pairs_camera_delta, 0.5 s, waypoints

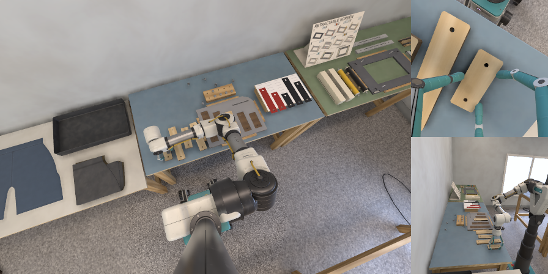R -264 94 1164, 0 36 93, -95 29 -11, 69, tips 0 -39 201, 37 20 200, -37 20 200. Base. Camera 1137, 0 -36 -93

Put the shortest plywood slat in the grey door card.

position x=+63 y=-36 z=-27 grip=-15 thumb thumb_x=+0 thumb_y=+8 thumb_z=-1 index index_x=-3 index_y=-6 index_z=-1 middle middle_x=+4 middle_y=-7 middle_z=-1 | base forward=+0 left=+0 turn_left=+0.0
